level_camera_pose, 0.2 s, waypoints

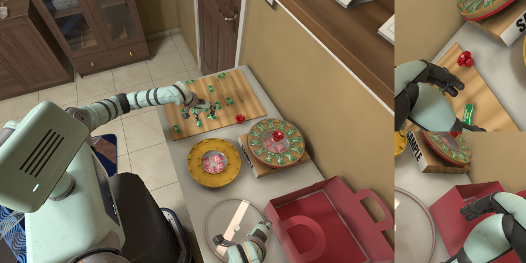R 132 773 120, 0 100 0, 70 0 71, 81, tips 13 -10 103, 18 89 104, 3 90 105. L -9 841 632, 0 100 0, -95 0 -33, 57, tips 13 -5 105, 18 -75 106, 3 -75 105. Base. Camera 955, -4 84 55, 100 5 0
R533693280500600500570500571081t500500500i500500500m500500500 L498710408500600500405500467057t500500500i500500500m500500500 B500500500

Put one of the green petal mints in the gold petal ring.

R533693280500600500571500571081 L501709422499600500432500427058t500501500
